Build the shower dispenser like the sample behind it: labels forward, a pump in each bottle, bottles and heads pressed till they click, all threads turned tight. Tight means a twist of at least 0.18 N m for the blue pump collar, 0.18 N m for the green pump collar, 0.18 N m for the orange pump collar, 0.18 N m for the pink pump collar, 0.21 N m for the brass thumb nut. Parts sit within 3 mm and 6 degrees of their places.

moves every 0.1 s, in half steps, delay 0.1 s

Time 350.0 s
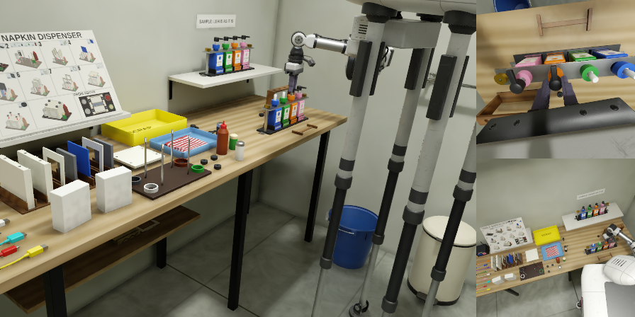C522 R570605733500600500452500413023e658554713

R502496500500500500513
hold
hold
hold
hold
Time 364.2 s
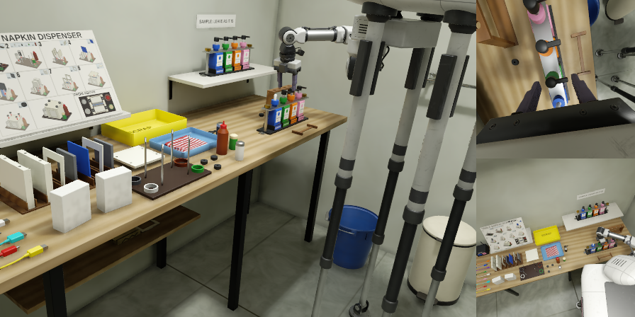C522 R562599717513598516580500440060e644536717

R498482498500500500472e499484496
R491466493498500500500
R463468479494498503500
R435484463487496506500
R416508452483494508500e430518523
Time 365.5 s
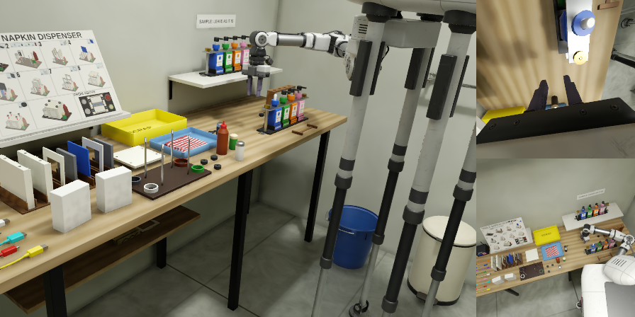C522 R522606693499600490586496449032e610548723

R410536447482492512500e431544490
R410532449484492512500
R412538449484494512500
R412536449484494512500
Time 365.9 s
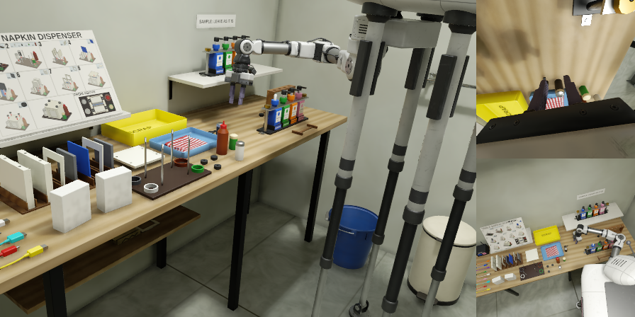C522 R500614681491597477589497455032e590560720

R416544452484494512500e439544475
R435556463489496509500
R455566476493498507500
R478558487
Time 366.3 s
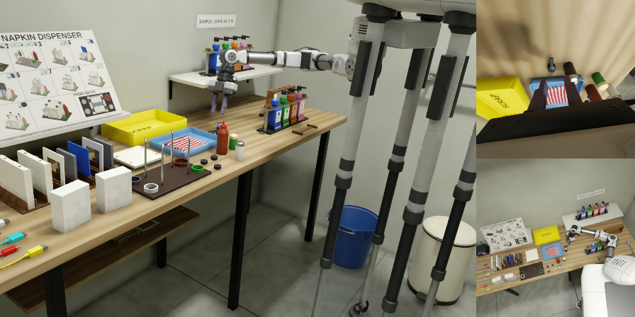C522 R485625672486593467591499458032e579569715

R492542497498500502500
R498520500
hold
hold
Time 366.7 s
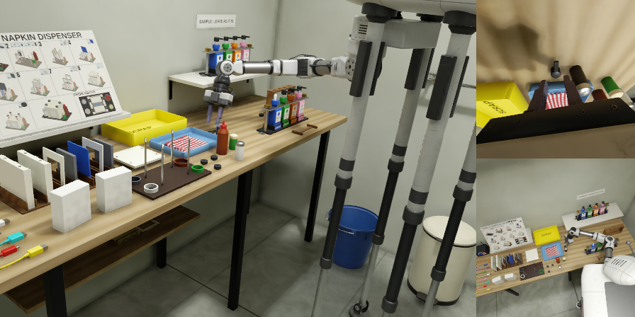C522 R483632671485593466591499458032e579573714

hold
hold
R501516496
R499530492502500502500e497512495
R496540487e493514493
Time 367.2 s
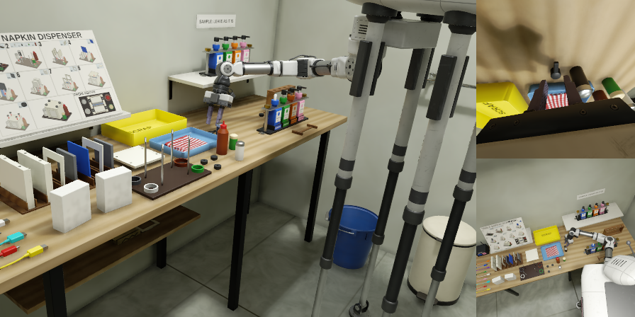C522 R483634670485593466591500458032e579574714

R494538487e491514493
R495532489e491514493
R497522494
R499510496
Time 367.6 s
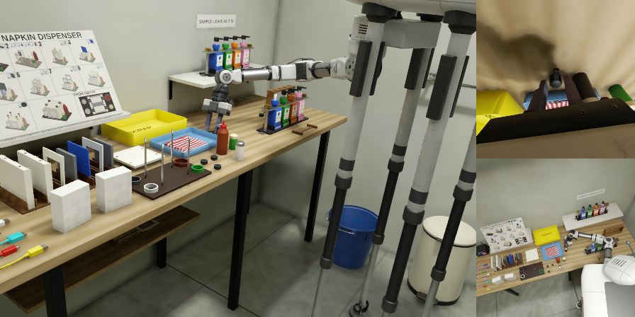C522 R482641668484593466591500458032e578577713

hold
hold
hold
R500500500500500500468
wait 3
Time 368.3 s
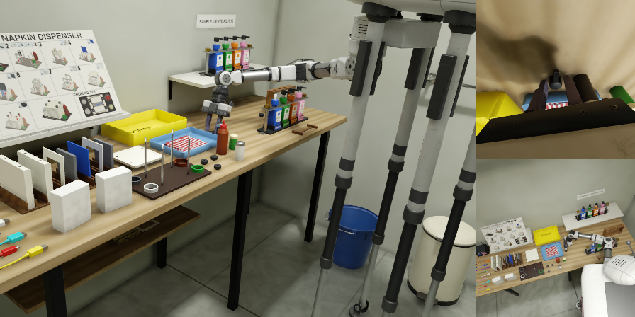C522 R482642667484593467591501458031e577577712

hold
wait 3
R503480506
R506456513
R507426519
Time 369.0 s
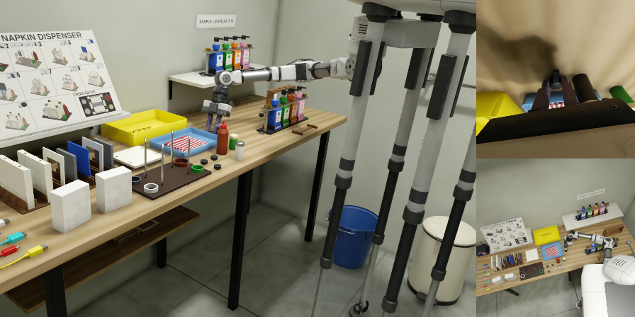C522 R482641668484593467591501458022e578577713

R509406519e510450516
R516394516500506498500e516438518
R528398516503516496500e526438520
R555422528505534493500e553448526
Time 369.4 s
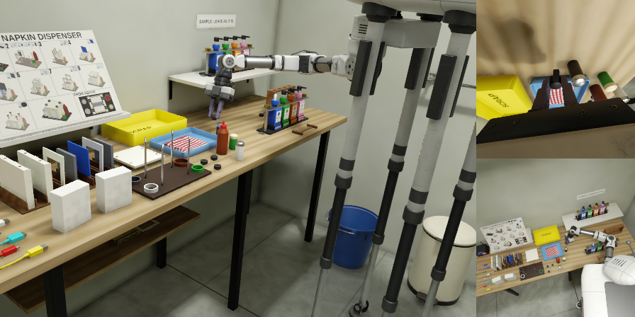C522 R484623672484593467590501457022e581567716

R579446541505552491500e581456529
R592462549507562491500e601456530
R596468550507564493500e606458523
R596470550505566495500e609462515
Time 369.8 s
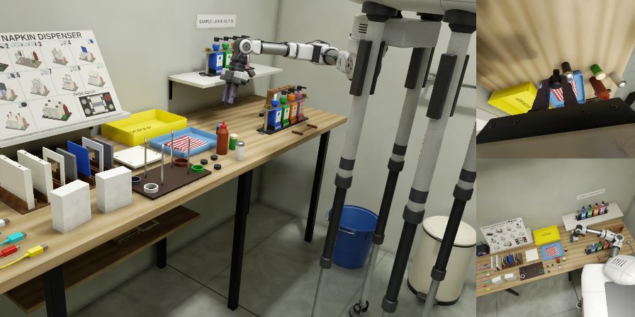C522 R499609679479595478571499429022e597557722

R594466551505566497500e610458507
R596468552504566501500e613462498
R596468552502566502500e616470490
R594464551501566504500e618470482
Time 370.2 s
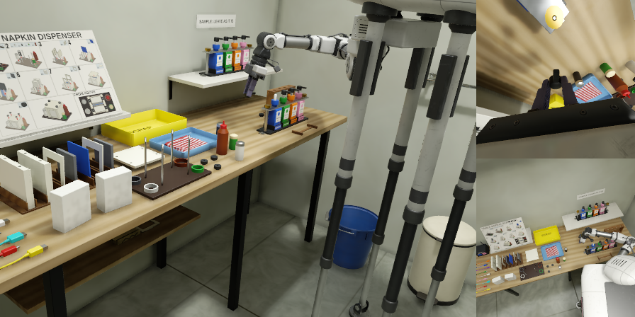C522 R519602690473596493530501405022e620549723

R594466549501564506500e617476474
R590468547501560510500e614484465
R582470546500556512500e605490460
R562478533499542508500e577498468
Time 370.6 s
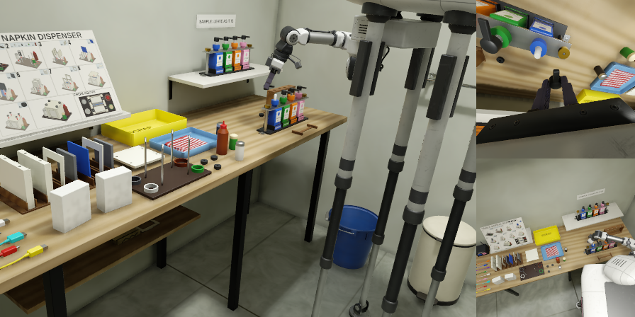C522 R539595700468594507483502401022e645544718

R539486522499528506500e550498477
R519494511500514502500
hold
R500500500500500500500
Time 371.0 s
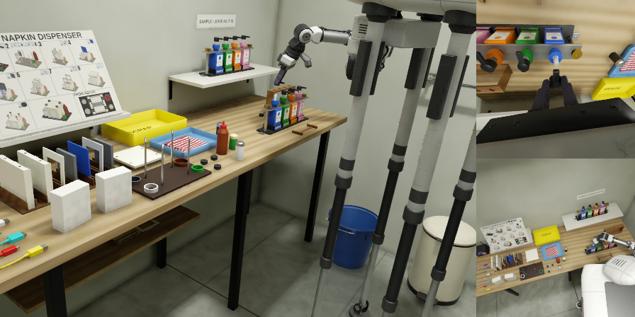C522 R549591705466593515461500408022e657543712

hold
hold
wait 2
R497516495
R495530489
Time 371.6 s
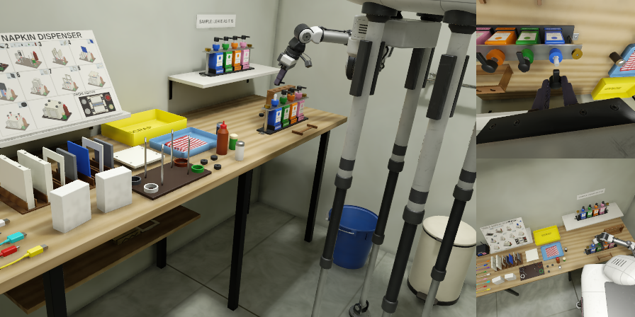C522 R548592705466593515461500408022e657543712

R495542489
R499544496
R500536500
R500522500
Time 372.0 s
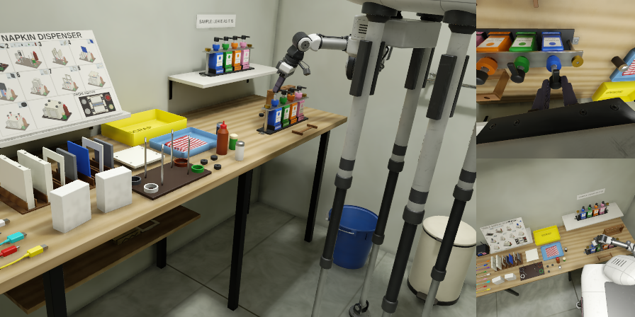C522 R548600704466593515461500408022e656547714

R500510500
R500504500
hold
hold
R500512500
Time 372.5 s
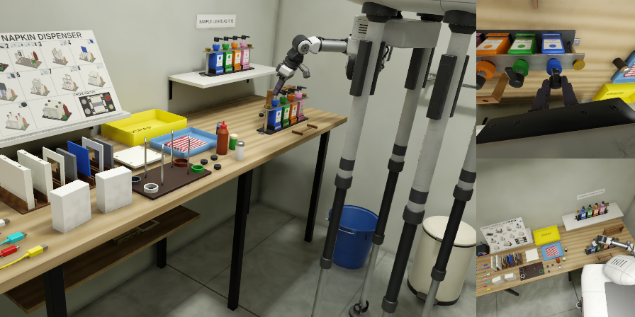C522 R548602704465593515461500408022e656549714

R500520502e500502500
R498526502
R498530502
R495528503
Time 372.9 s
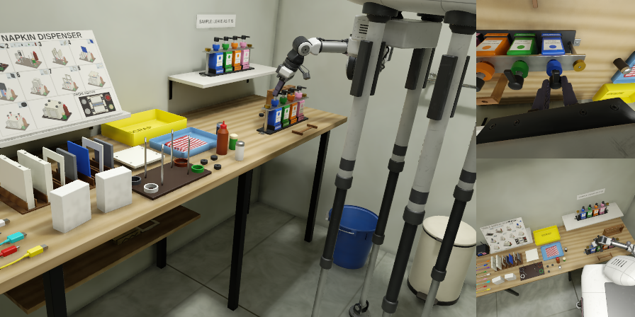C522 R548604704465592515461501408022e657549713

hold
hold
R497516504
R498508502
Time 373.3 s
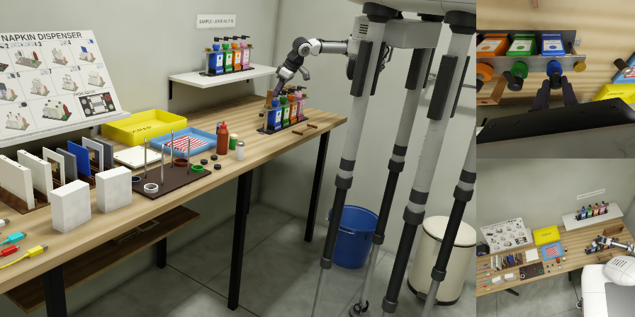C522 R548604704465592515462501408022e657550714

R496504501
R496498501
hold
hold
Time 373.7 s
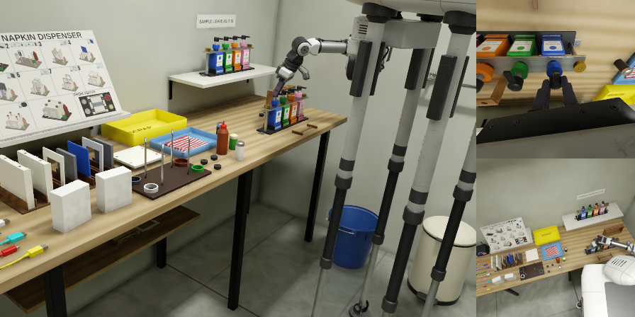C522 R548604704466593515461500408022e656549714

R495498503500500500513
hold
hold
hold
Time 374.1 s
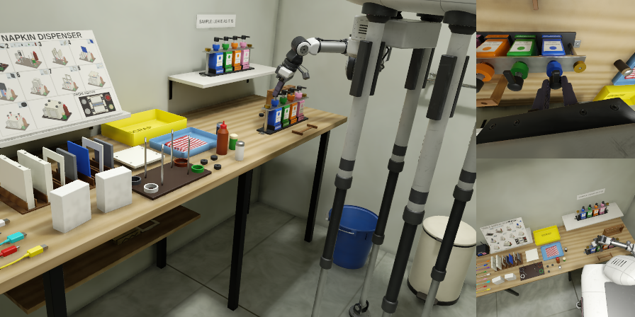C522 R548604704467593514461500408022e656549714

hold
hold
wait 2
R502482498
R503462496
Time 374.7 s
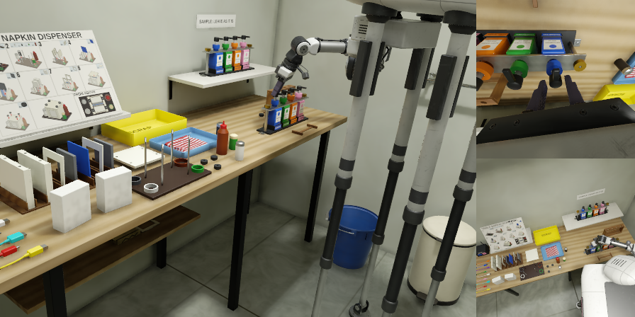C522 R547604704466593515461500408035e656549714

R508436487499500496500
R518422474495500489500e491440495
R533426452489500476500
R544442431486500468500
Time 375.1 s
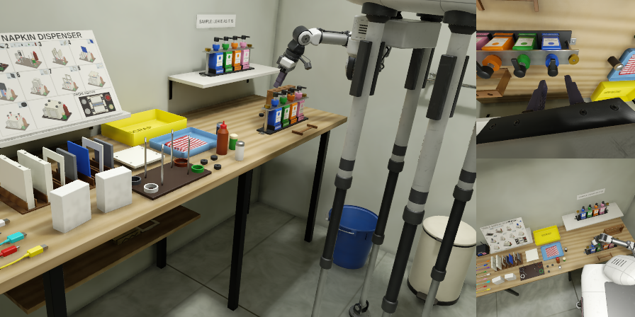C522 R550590700471595513461500408035e654538713

R549456424485500466500
R548466430487500466500e468450500
R538478447490500472500e474458498
R523486463492500483500e482476499
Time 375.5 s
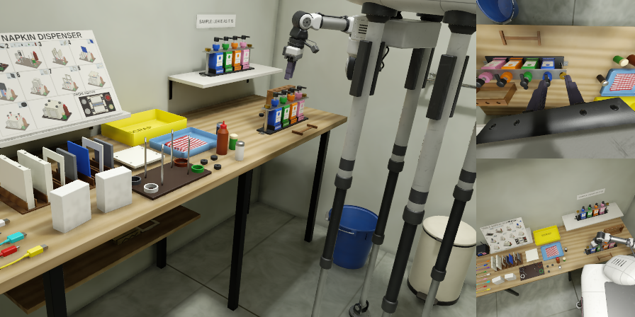C522 R559581687492600504461501408035e649529713

R513494482495500491500e492492501
Re496496499
hold
hold
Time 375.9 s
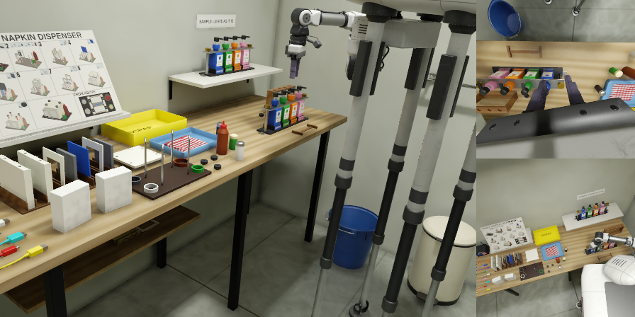C522 R562579682500600501461501408035e647526713

R489502488
R476502472
R458504454
R446508438e403504527
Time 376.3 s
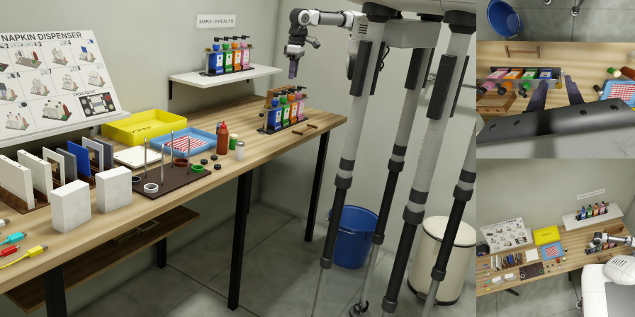C522 R559580678500600501461501408035e639523715

R439510429e388506525
R439510427498500500500e385496512
R443510431e390508509
R450510439e400518506
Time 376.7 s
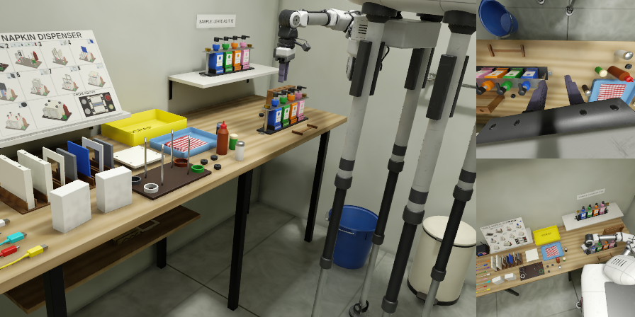C522 R547581666500600500461501408035e621523718

R464508457
R478504473
R490502486
hold
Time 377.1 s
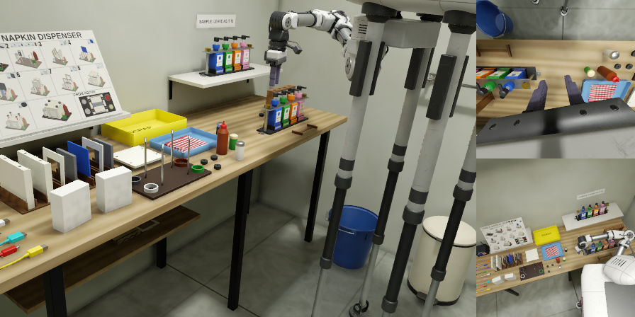C522 R539583656501600500461500408035e605525718

hold
R500500500
hold
hold
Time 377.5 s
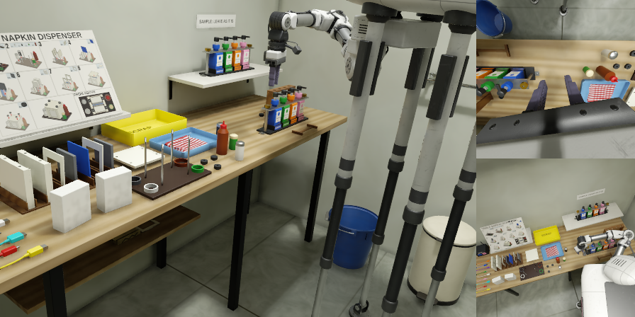C522 R539583655500600500461500408035e604525718

hold
hold
hold
hold
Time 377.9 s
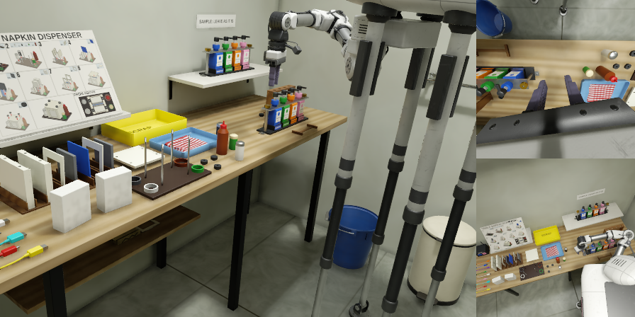C522 R539583655500600500461500408035e604525718

done
